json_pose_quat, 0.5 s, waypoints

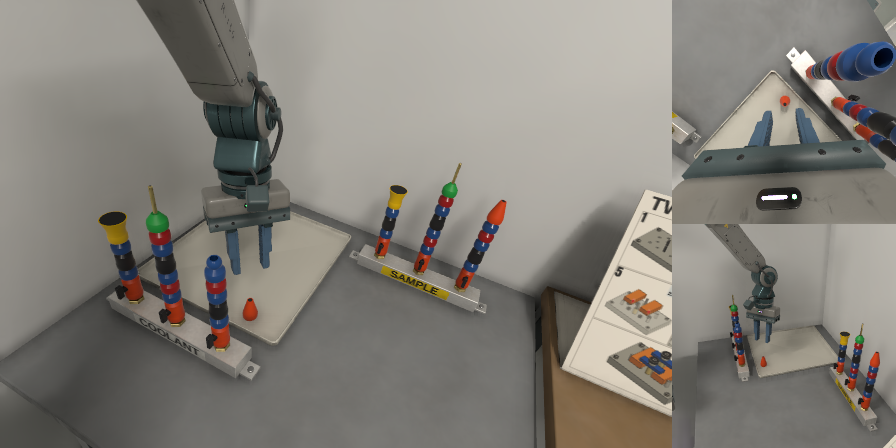R 494 31 950, -12 -11 -99, -66 75 0, 33. Base. Camera 133 -151 1335, 79 14 -60, 27 -95 14
{"arm": {"position": [0.494, 0.031, 0.950], "rotation": [0.077, 0.353, -0.932, 0.029], "gripper": 0.033}, "base": [0.000, 0.000, 0.000]}

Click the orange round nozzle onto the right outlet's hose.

{"arm": {"position": [0.493, 0.032, 0.844], "rotation": [0.074, 0.353, -0.932, 0.029]}}
